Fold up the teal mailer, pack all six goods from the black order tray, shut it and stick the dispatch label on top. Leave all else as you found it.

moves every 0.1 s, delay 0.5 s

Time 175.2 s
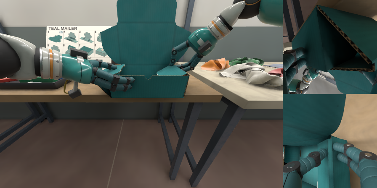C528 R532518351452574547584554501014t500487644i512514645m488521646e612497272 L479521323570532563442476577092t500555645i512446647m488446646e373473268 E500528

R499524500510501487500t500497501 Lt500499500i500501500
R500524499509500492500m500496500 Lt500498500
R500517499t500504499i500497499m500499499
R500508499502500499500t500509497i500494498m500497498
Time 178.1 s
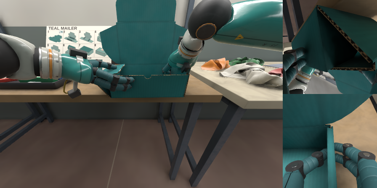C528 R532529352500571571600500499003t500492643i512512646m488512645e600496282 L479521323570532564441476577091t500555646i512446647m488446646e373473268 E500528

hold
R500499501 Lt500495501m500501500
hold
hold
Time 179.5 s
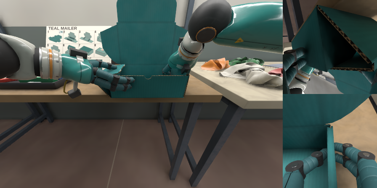C528 R532530352501568573600500499004t500491644i512512646m488512645e600498281 L479521323570532564441475577091t500554646i512446647m488446647e373473268 E500528

Ri500495499m500499500
Rt500502499
Ri500495498
Rt500501500i500497499m500499500 Lt500495501
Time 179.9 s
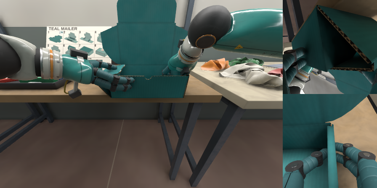C528 R532531352500567574600500499006t500491644i512514646m488514645e600498281 L479522324570532563442475577091t500554645i512446647m488447647e373473268 E500528

Rt500500501i500499500m500499500
Rt500498500i500501500m500501500
Rt500497500i500502500m500503500
Rt500496500i500504500m500504500
Rt500493501i500504500m500505500
Rt500493500i500503499
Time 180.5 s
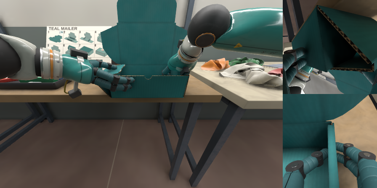C528 R531531352500568573600500500006t500491644i512515647m488515646e600498281 L479521324570532563442475577091t500555645i512446647m488447647e373473268 E500528

Rt500494500i500501499m500501500
Rt500496500m500498500 Lm500501499
Ri500499500
R501509500503501499500
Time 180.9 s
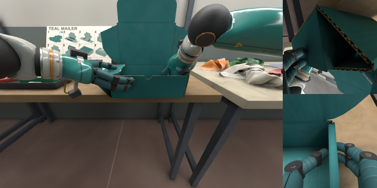C528 R531532352499569572600500500013t500488645i512518647m488518646e600498281 L479521324570532563442475577091t500555646i512446647m488447647e373473268 E500528

R501505500502501499500
R500501501502501500500
R499496501502501500500 Lm500500501
R499495501
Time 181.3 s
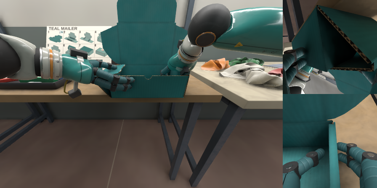C528 R531532352499569572600501501021t500481645i512520646m488520646e600498281 L479521324570532563442475577091t500555646i512446647m488447646e373473268 E500528

R500497501
Lt500496500
R500501500500500500500
hold
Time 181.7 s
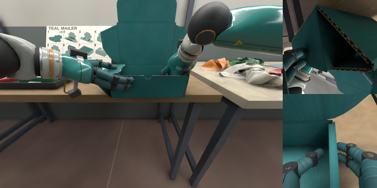C528 R531531351500570571600501500021t500481645i512519646m488519646e600497282 L479521323570532563442475577091t500554646i512446647m488447646e373473268 E500528

hold
Lm500501500
hold
R500502501
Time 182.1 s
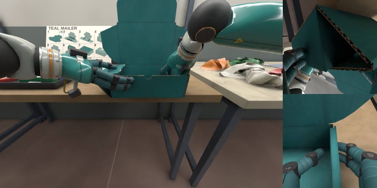C528 R531530351500569572600500500021t500481645i512519646m488519646e600497282 L479521323570532563442476577091t500554645i512446647m488446647e373473268 E500528

hold
Lt500497501
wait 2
R501490496496500500500t500498500i500501500m500502500 Lm500501501
R501478491492500500500
R501468485486500499500
R499464480481500499500t500495500i500505500m500505500
R488468482479497498500t500494500i500506500m500505500 Lt500496500m500501500
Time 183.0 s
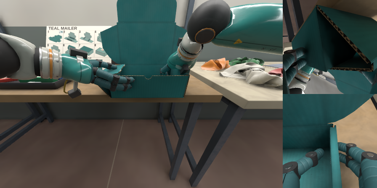C528 R531530352500569572600500500021t500481645i512519646m488519646e600497282 L479521323570532563442476577091t500555646i512446647m488446646e373473268 E500528

R475478487479493496500i500505500e471473525
R463495495480489495500t500489500i500511500m500511500e464471526
R458511501483488494500t500489500i500511500m500511500e459482522 Lm500501499
R470529502490491496500
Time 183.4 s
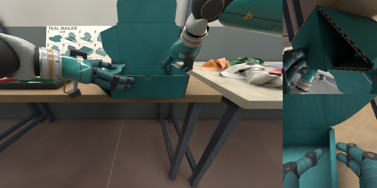C528 R531522347500577563600500500024t500479645i512520647m488520646e600491285 L479521323570532563442476577091t500555646i512446647m488447647e373473268 E500528

R485541501495495498500
R496542500
R499535500
R500528501
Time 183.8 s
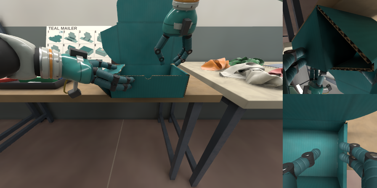C528 R521513340499593537599497511037t500472645i512526647m488526646e589479294 L479521323570532563442476577091t500555646i512446647m488447647e373473268 E500528

R500521501
R501514500t500500501
Rt500498502
R502513500t500497502 Lm500500501
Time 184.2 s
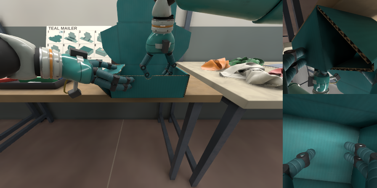C528 R512530341501596527598494520055t500463645i512535647m488535646e580486296 L479521323570532563442475577091t500555645i512446647m488447646e373473268 E500528

Rm500500501
R503511500t500496502
R503499500t500495503
R503484500
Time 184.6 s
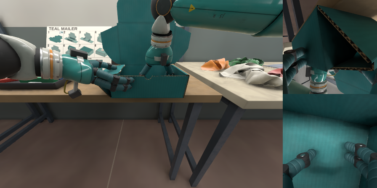C528 R512534341499596528598495520053t500465644i512535647m488535646e580487296 L479522324570532563441476577091t500555645i512446647m488447646e373473268 E500528

R501464501t500496502
R501452501501501500500t500496499i500505500m500504500
R505458502501506501500t500493499i500509500m500509500 Lm500500499
R511470503502511503500t500498499i500505500m500505500
R513481504502513504500t500492499i500510500m500510500e510489498
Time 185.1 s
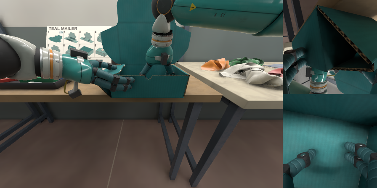C528 R512533341499596527598495520054t500464645i512535647m488536647e581487296 L479521323570532563442475577091t500555645i512446647m488446647e373473268 E500528

R512490503502513504500t500490500i500512500m500511500
R507496502
Rt500494500 Lm500500501
R500500501500501500500
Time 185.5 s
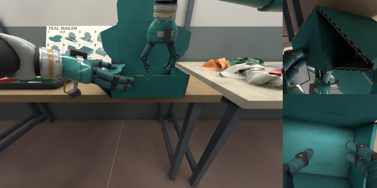C528 R514515341500596529599496514066t500457646i512540647m488541647e582477297 L479521323570532563442476577091t500555645i512446647m488446647e373473268 E500528

hold
Lm500501500
R500502500
R499506500
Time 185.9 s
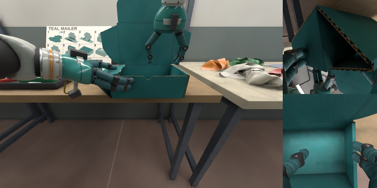C528 R518511342500595531600500500085t500449646i512551647m488550647e584476297 L479522323570532563441476577091t500554645i512446647m488446646e373473268 E500528

R498510500
R498510500 Lt500497501
R499508501
R500508501
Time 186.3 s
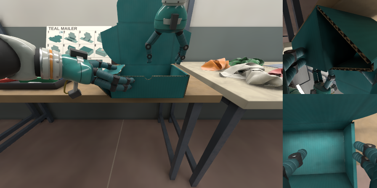C528 R518511342500595531600500499089t500446646i512553647m488552647e584476297 L479522323570532563442476577091t500554645i512446647m488446647e373473268 E500528

R500508501m500501500
R501507501m500503500
hold
Rm500505500
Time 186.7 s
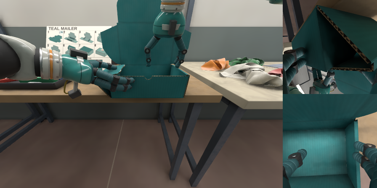C528 R517514342500595531600500499089t500446646i512553647m488552647e584477296 L479522323570532563442476577091t500555646i512446647m488446647e373473268 E500528

Rm500506500
R502502500m500507499 Lt500496500
R502496501m500508499
R503491501
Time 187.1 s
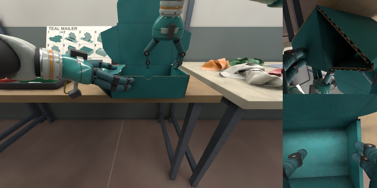C528 R517516342501595531600500499088t500446646i512553647m488549647e584478296 L479522323570532563442476577091t500555646i512446647m488446647e373473268 E500528

R504492501m500508499
R505499500 Lt500497500
R504505500m500499500
R501507501m500496501
R500508501
R500508500
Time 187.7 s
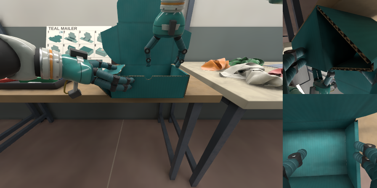C528 R518513342500595531600500499090t500446646i512553647m488555646e584477297 L479522323570532563442475577091t500554646i512446647m488446647e373473268 E500528

R500507500m500496501
hold
Rm500495501
Rm500494501
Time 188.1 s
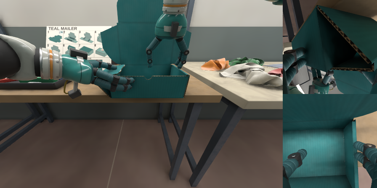C528 R519515342500595531600500499091t500446646i512553647m488556646e585477296 L479522323570532563442476577091t500555645i512446647m488446647e373473268 E500528

Lt500497500
Rm500494502 Lt500492500i500505500m500505500
Rm500494502 Lt500485500i500510500m500511500
Rm500493502 Lt500482500i500512500m500513500
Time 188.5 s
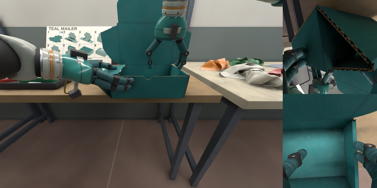C528 R519516342501595532600499499091t500446646i512553647m488556646e585478296 L479522323570532563442476577091t500555645i512446647m488446647e373473268 E500528

Lt500488501i500507501m500508501
R499506500 Lt500492501i500503501m500504501
Rm500493502 Li500503500
Lt500493500m500504500
Rm500492502 Lt500494500i500502500m500503500
